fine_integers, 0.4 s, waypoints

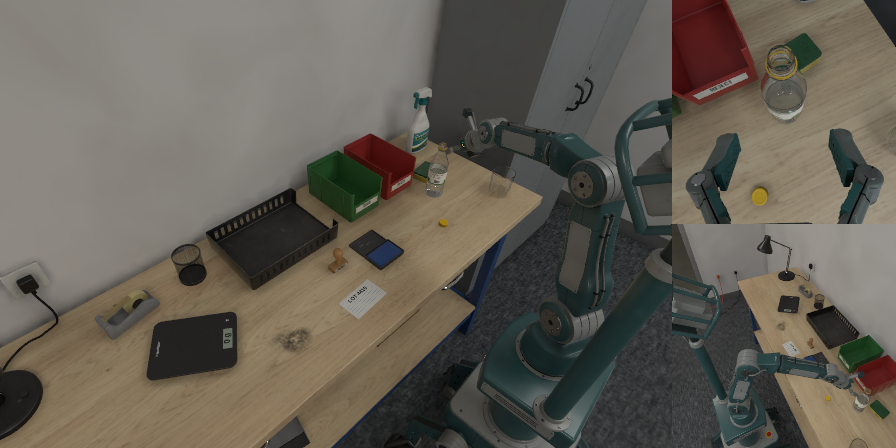R 543 -268 236, 62 -31 -72, -44 -90 0, 62. Base. Camera 10 858 996, 51 -53 -68, -72 -69 0
54316,-26774,23617,26949,-6258,10826,6184,0,0,0

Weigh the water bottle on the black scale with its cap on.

54766,-26857,23477,26776,-6352,11050,6183,0,-1,0
